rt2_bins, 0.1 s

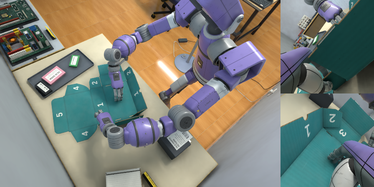R 510 -55 14, 10 3 -99, 3 100 3, 96, tips 15 -13 121, 21 106 124, 4 106 125, -13 107 122. L 644 134 54, 24 -16 -96, 3 99 -16, 18, tips 15 -46 123, 21 -57 126, 7 -99 128, -12 -96 125. Base. Camera 667 467 960, -26 -42 -87, -93 35 10

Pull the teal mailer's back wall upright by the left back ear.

0 128 128 128 128 128 128 16 128 128 128 128 128 128 128 128 128 128 128 128 128 125 128 136 128 130 249 128 128 128 128 128 128 128 128 128 128 128 128 128 128 128
